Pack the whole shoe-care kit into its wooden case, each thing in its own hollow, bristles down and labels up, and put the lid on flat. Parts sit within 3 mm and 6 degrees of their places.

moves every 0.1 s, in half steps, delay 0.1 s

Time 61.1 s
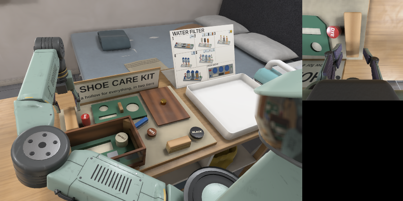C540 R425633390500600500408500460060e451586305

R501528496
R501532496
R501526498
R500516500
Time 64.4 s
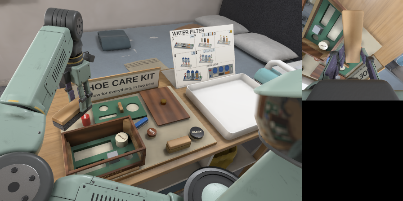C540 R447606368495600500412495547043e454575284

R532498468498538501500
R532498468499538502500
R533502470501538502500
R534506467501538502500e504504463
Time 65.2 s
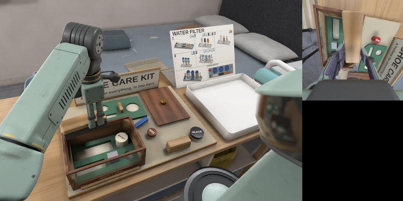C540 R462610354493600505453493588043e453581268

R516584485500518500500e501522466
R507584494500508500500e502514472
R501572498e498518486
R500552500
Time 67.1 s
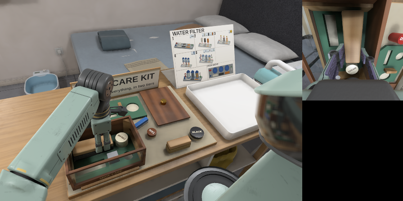C540 R465634352493600506460492591043e452589261

R498510501501500496500
R498510501503500495500
R498510499
R498508499501500498500
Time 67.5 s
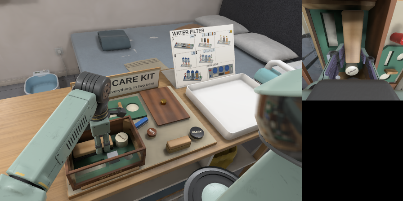C540 R464637352496600507460492591043e452591260

hold
R500502500
hold
hold
R500502500500500500510
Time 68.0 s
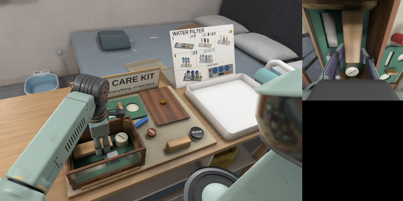C540 R464637352497600507460492591043e452592260

R500502500500500500505
hold
hold
R501488502
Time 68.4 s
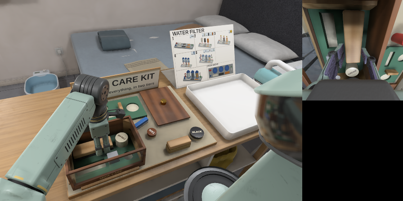C540 R464637352497600507460492591048e452592260

R502466501
R513442501
R530424502
R554422505498502499500
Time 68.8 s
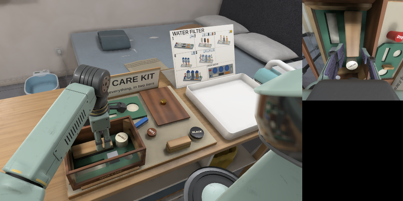C540 R467626352497600507460492591048e453586262

R577436509
R595456512498502499500
R603478512496502499500
R607494511495502497500
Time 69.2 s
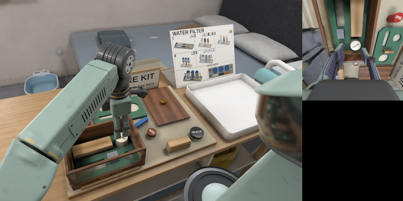C540 R486616355497600505461494592048e455576270

R610506512e496486568
R612514514497502497500e494494581
R610520512e492506596
R607526511497502497500e493516606
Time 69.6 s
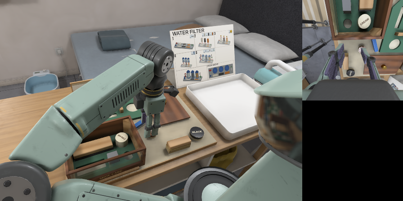C540 R509618357498600503462497593048e454573287

R605532512497502497500e500518610
R597540512497502497500e509514605
R584548509e510526599
R558548506e508524571
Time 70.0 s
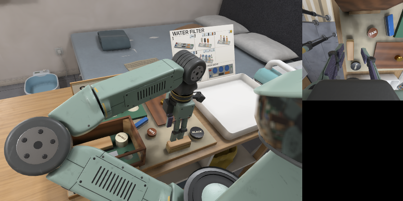C540 R529626360499600501463499593048e456577309

R532544503
R511530503499500498500
R502516501
hold
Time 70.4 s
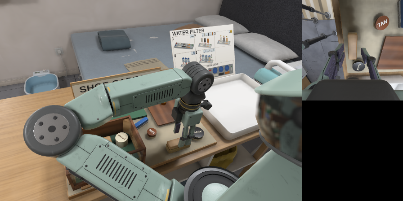C540 R534633360500600500463500593048e456579314

hold
R500500500
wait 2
R499516498
R499530498
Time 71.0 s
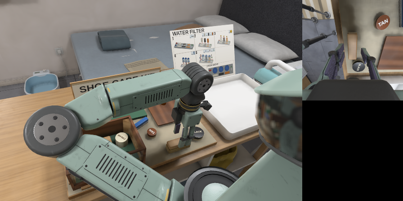C540 R534635360500600500463500593048e456579314

R499534498
R500528500
R500516500
R500506500
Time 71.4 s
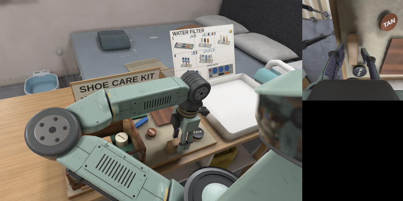C540 R534640360500600500463500593048e455582315

hold
hold
R500500500500500500473
hold
hold
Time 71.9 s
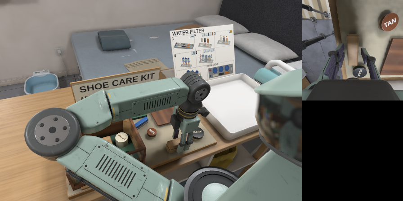C540 R534641360500600500463500593044e455582315

hold
hold
hold
hold
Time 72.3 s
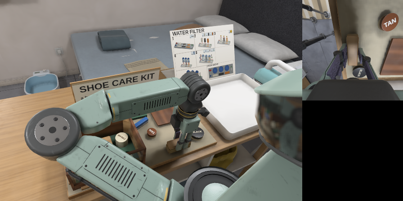C540 R534641360500600500463500593029e455582315

hold
R500496500
R498476499
R495450497
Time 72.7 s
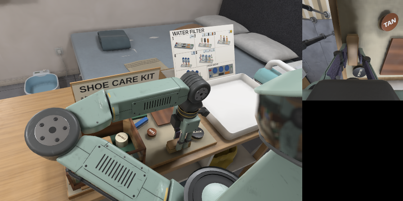C540 R534640360500600500463500593029e455581315

R484424496499500498500
R471408492
R449406483
R433420476498498499500
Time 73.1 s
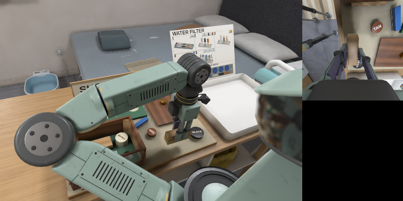C540 R528621358501600501464500593029e454578307

R415438470
R403458467497498497500e480522410
R396472465e490510393
R394484464498498499500e503494380
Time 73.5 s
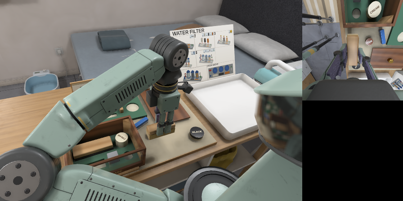C540 R508611351504600499462502593029e451582288

R391496462498498499500e515488377
R394502464497498497500e521490390
R392506464e523496406
R392506464498498499500e528490417
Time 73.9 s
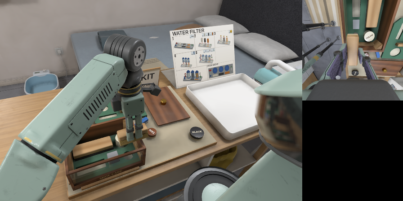C540 R486611343506600498461504592029e454581265

R394510464498498499500e524500431
R396518465498498499500e523498443
R411538471e514510454
R431556478500500500500e503526468
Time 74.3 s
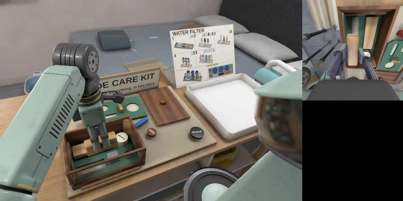C540 R465615336509600497460507592029e459581252

R459572487e500530477
R479580493e507510479
R493564498e508500485
R498544499
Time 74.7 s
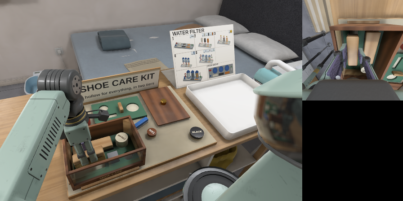C540 R459628334509600496460507592029e459585248

R500524500500500500500
hold
R502502499
R500500500
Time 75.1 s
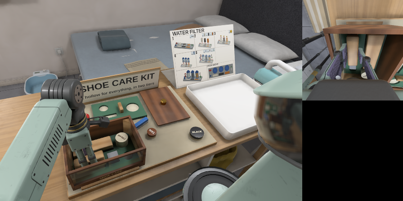C540 R459633334508600496460507592029e459586247

hold
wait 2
R500504500
R500510500501498502500
R500512500
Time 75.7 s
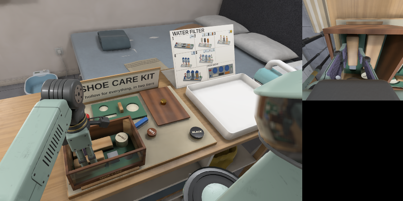C540 R459633334508600496460507592029e459586247

R499508502
hold
R496504501
R498506499
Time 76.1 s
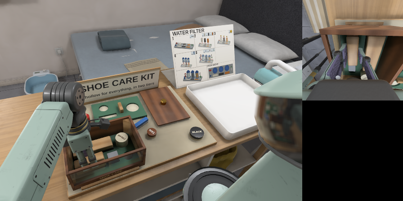C540 R459635334508600497460506591029e459587247

R499510498501500504500
R502510499502500506500
R504510499502500508500
R504510499502500508500
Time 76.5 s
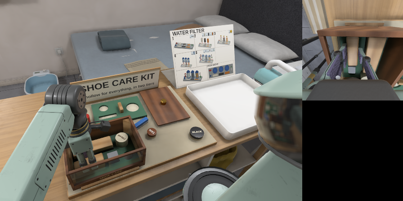C540 R459637334505600497460504591029e459587246

R502510499502500506500
R502508499501500504500
hold
hold
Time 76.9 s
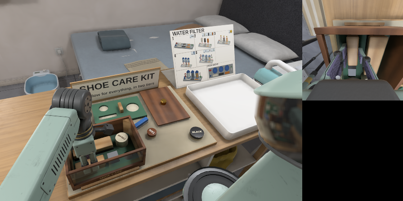C540 R459639334501600499459502591029e460587245

R500500500
hold
R500500500500500500510
R500500500500500500505
hold
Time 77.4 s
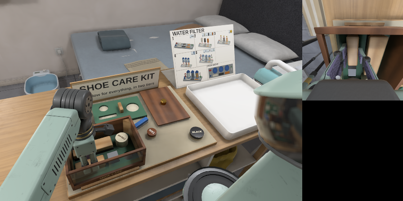C540 R459639334501600499459502591029e460587245

hold
R500492500
R501470502
R498446507500496500500
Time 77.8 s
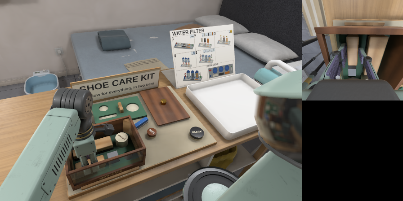C540 R459638334501600499459502591034e460587245

R492424523500492500500
R485418542500484500500
R477426567500476500500
R472446585501468502500
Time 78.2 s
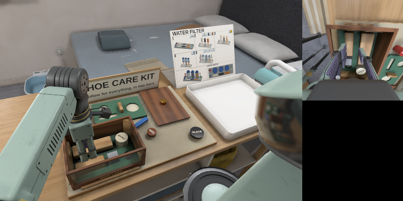C540 R457622340501600499452502588034e459577255

R469468596501464502500e477480596
R465486604501462502500e473498601
R465502604502462501500
R465514604502462501500
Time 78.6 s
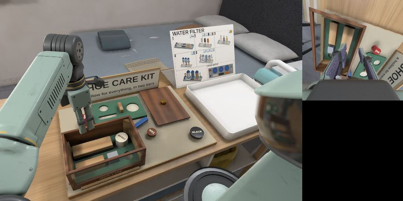C540 R450616361501600499431502572034e455574276

R466528599501464502500
R469544588501468504500
R476560567503474503500
R485562542502484501500
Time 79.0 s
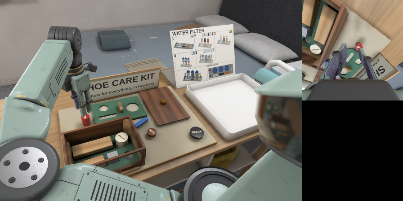C540 R444622380501600499415501553034e453576293

R491552521502492501500
R496538509
R501520502
R500508500
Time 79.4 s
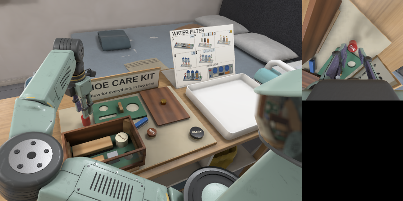C540 R442632385500600500412500548034e452580295

hold
hold
hold
R500500500500500500514
hold
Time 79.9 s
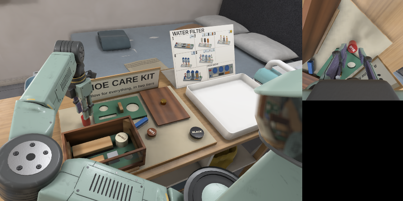C540 R442632385500600500412500548034e452580295

hold
hold
hold
hold
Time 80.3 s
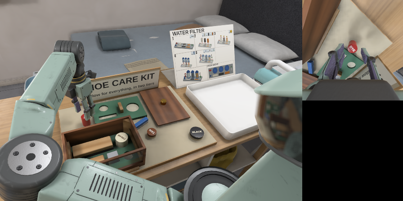C540 R442632385500600500412500548048e452580295

R500506500
R500522500
R500534500
R500536500
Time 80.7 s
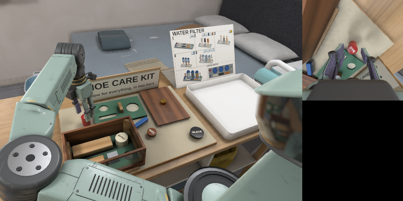C540 R442635385500600500412500548048e451581295

R500526500
R500512500
R500504500
hold
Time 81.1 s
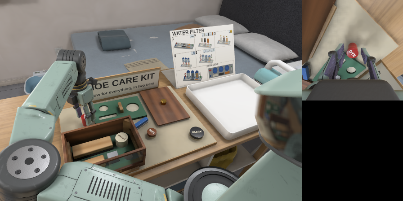C540 R442640385500600500412500548048e450583295

hold
R500500500500500500475
hold
hold
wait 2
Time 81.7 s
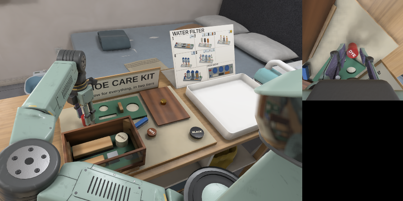C540 R442640385500600500412500548037e450583295

hold
hold
hold
R500492500500500500504
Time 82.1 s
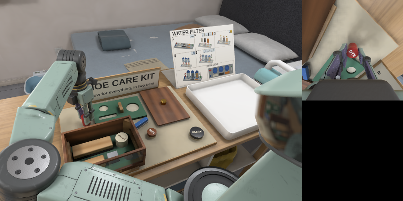C540 R442640385500600500412500548030e450583295

R501470498500498500500
R507442494500496500500
R515416487500492500500
R525406478500486500500e511472488
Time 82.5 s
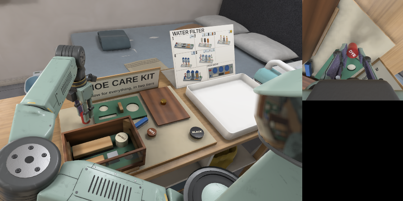C540 R443634384500600500412500547030e451580294

R540406466499476498500e510474476
R551426454497470497500
R562446447497466497500e513472457
R567464443499462498500e505492453
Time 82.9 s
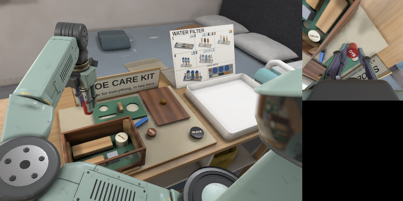C540 R450615377500600500406500533030e454573289

R566480441499460498500e506496448
R565492444499460496500e507494450
R567500443499462496500e501508454
R569508443499462496500e503510451
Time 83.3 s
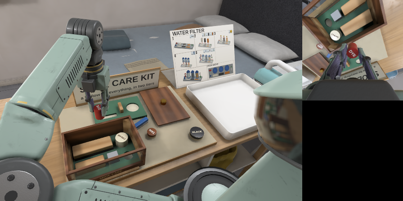C540 R464610366501600500400501505030e456571278

R567518443499462496500
R567530443499460496500e508506448
R565548444499462496500e495530454
R555564453501468496500e492536459
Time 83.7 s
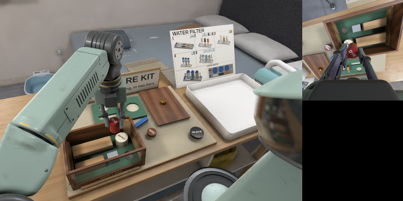C540 R478613354502600501403502478030e458572267

R540576466501476496500
R524572481499486498500
R512556490499494498500
R503536497
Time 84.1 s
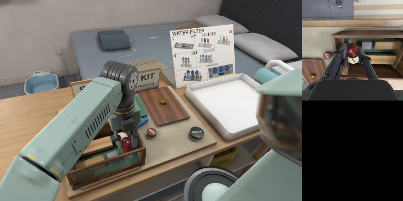C540 R487628346504600502408504460030e456578260

R500518500
R500508500
hold
hold
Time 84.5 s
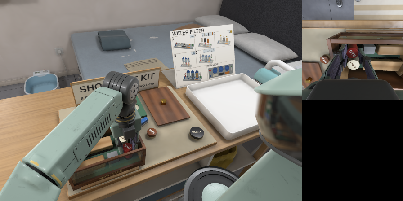C540 R488633346504600502409504460030e456580260

hold
R500502500
R500504500
R500508500
R500510500
R500510500
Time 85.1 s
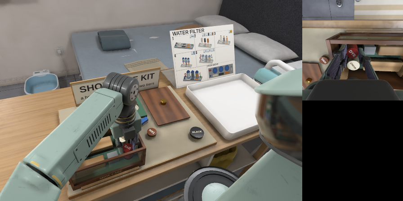C540 R488634346504600502409504460030e456581260

R500510500
R500512500
R500512500
R500510500
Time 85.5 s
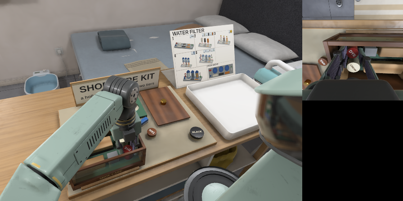C540 R488636346504600502409505460030e455582260

R500506500
hold
hold
R500502500499500498510
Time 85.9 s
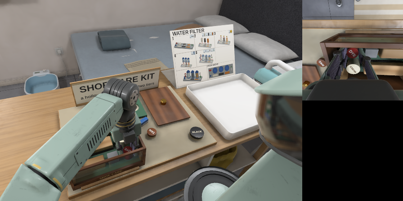C540 R488638346504600502409504460030e455582260

R500502500499500498506
hold
hold
R500498500
R500480500
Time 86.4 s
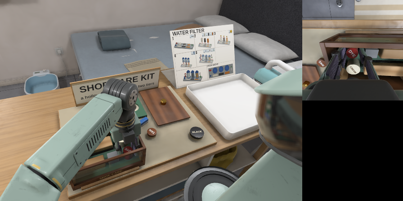C540 R488638346505600502409505460036e455582260

R500454500
R499428502
R498410509
R495418526499500502500
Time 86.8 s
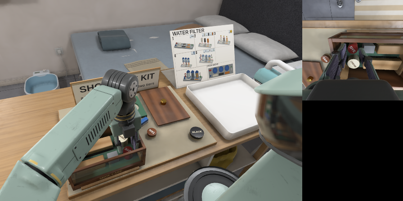C540 R487627346505600502409505460036e457577260

R491434548e496474559
R484462575499502502500e478502590
R478486598e478506606
R476504611499502502500
